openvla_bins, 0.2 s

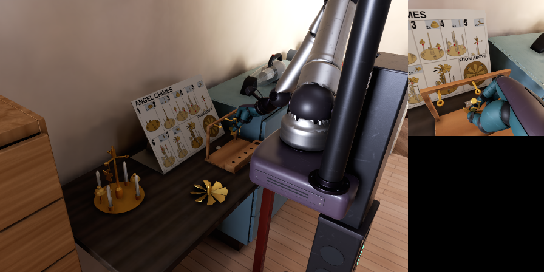R 121 -35 1302, -53 79 30, -24 -48 85, 0, tips 15 38 124, 17 50 125, 6 45 65, -10 41 58, -22 41 52. Base. Camera 740, 2 -87 -49

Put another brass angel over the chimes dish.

107 134 95 128 117 122 1 128 128 128 128 128 128 128 128 128 128 128 128 128 128 128 128 128 128
